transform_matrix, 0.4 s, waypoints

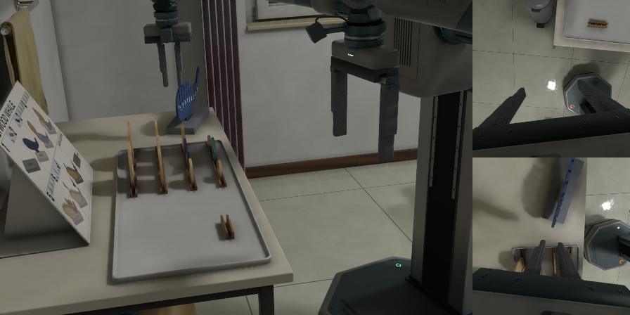R 554 -456 921, -1 0 -100, -91 42 1, 30. L 471 377 985, 0 0 -100, 0 -100 0, 128. Base. Camera 1045 1214 1353, -35 -86 -36, -92 39 -5
right matrix: -0.423 -0.906 -0.009 0.554 -0.906 0.423 -0.003 -0.456 0.007 0.007 -1.000 0.921; gripper: 0.030
left matrix: 1.000 0.000 -0.002 0.471 0.000 -1.000 0.001 0.377 -0.002 -0.001 -1.000 0.985; gripper: 0.128
base: 0.000 0.000 0.000

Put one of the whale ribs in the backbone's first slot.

right matrix: -0.281 -0.960 -0.004 0.641 -0.960 0.281 -0.001 -0.304 0.002 0.003 -1.000 0.895
left matrix: 1.000 0.000 -0.003 0.471 0.000 -1.000 0.000 0.378 -0.003 0.000 -1.000 0.985
